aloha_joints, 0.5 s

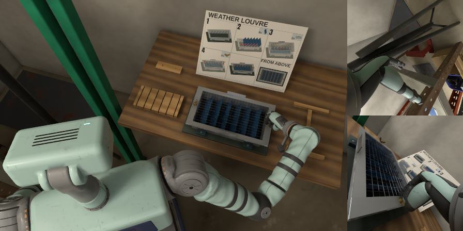R joints -26 37 62 90 123 -94 -34, 194 -633 948, 32 7 -95, 93 18 33, 0, tips 18 37 68, 15 36 103, 5 37 63. L joints 33 18 -64 78 64 -152 108, 341 207 739, -46 74 -49, -87 -27 40, 81, tips 13 10 103, 18 -89 104, 3 -90 105. Torso joints 304. Base. Camera -167 -179 1968, 44 -9 -89, -28 -96 -5
[0.568, 0.306, -1.125, 1.356, 1.121, -2.651, 1.887, 1.00, 0.013, 0.010, 0.103, 0.018, -0.089, 0.104, 0.003, -0.090, 0.105, -0.454, 0.647, 1.079, 1.569, 2.152, -1.643, -0.594, 0.00, 0.018, 0.037, 0.068, 0.015, 0.036, 0.103, 0.005, 0.037, 0.063, 0.304, 0.000, 0.000, 0.000]

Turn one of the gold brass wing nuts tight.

[0.567, 0.306, -1.126, 1.355, 1.121, -2.652, 1.888, 1.00, 0.013, 0.010, 0.103, 0.018, -0.089, 0.104, 0.003, -0.089, 0.105, -0.430, 0.707, 1.111, 1.423, 2.198, -1.705, -0.649, 0.00, 0.018, 0.037, 0.067, 0.014, 0.042, 0.105, 0.005, 0.037, 0.063, 0.304, 0.000, 0.000, 0.000]
